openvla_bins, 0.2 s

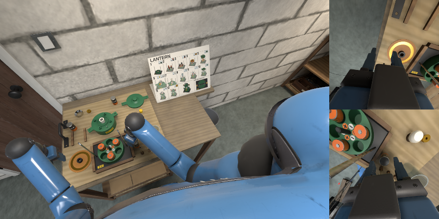R -156 154 747, -19 47 86, 42 -75 51, 53. L -521 249 704, -7 50 86, 89 -36 28, 45. Base. Camera 815, 0 -56 -83

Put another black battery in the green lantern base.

128 133 136 128 128 128 144 128 128 128 128 128 128 122 128 128 128
